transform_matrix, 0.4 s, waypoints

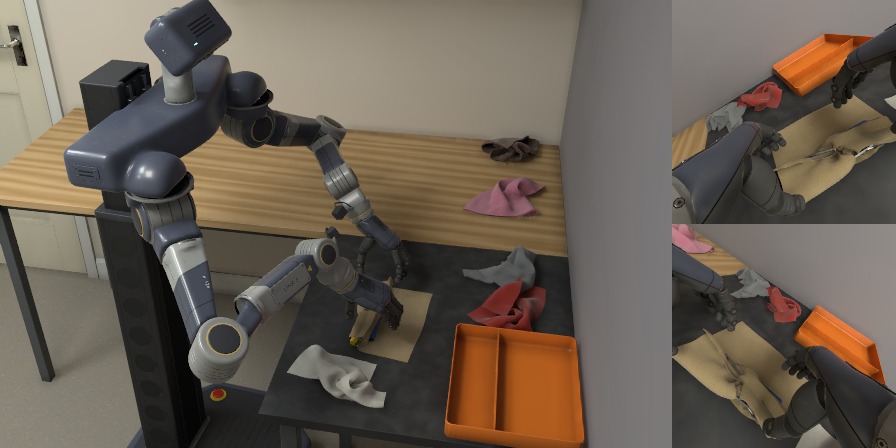R 448 -31 63, -6 20 -98, 96 27 0, 75, tips 15 2 125, 21 92 126, 4 92 126, -12 92 122, -28 94 108. L 429 123 64, -1 -21 -98, -100 1 1, 75, tips 15 -2 124, 21 -92 126, 4 -92 125, -13 -92 121, -27 -91 108. Base. Camera 761 -1295 1129, -25 81 -54, 96 29 -1
right matrix: -0.260 0.964 -0.059 0.448 0.943 0.266 0.197 -0.031 0.206 -0.005 -0.979 0.063; gripper: 0.075; thumb: 0.015 0.002 0.125; index: 0.021 0.092 0.126; middle: 0.004 0.092 0.126; ring: -0.012 0.092 0.122; little: -0.028 0.094 0.108
left matrix: -0.006 -1.000 -0.013 0.429 -0.978 0.008 -0.209 0.123 0.209 0.011 -0.978 0.064; gripper: 0.075; thumb: 0.015 -0.002 0.124; index: 0.021 -0.092 0.126; middle: 0.004 -0.092 0.125; ring: -0.013 -0.092 0.121; little: -0.027 -0.091 0.108
base: 0.000 0.000 0.000

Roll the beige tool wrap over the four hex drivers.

right matrix: -0.243 0.961 -0.134 0.449 0.945 0.265 0.191 -0.039 0.219 -0.080 -0.972 0.079; gripper: 0.076; thumb: 0.015 0.001 0.125; index: 0.021 0.092 0.125
left matrix: 0.010 -0.996 -0.086 0.428 -0.977 0.009 -0.214 0.131 0.214 0.086 -0.973 0.078; thumb: 0.015 -0.001 0.124; ring: -0.012 -0.093 0.121; little: -0.028 -0.094 0.107
